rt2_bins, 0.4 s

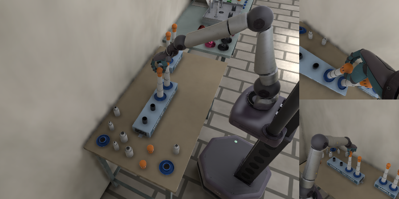R 594 173 1052, 1 2 -100, 96 27 1, 29, tips 13 22 124, 26 65 125, 7 67 125, -10 43 56, -22 42 51. Base. Camera 15 886 1884, 44 -47 -77, -77 -64 -6

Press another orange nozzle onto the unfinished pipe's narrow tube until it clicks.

0 129 129 144 128 128 128 114 127 107 131 129 148 130 128 147 130 128 127 130 127 128 129 128 128 128
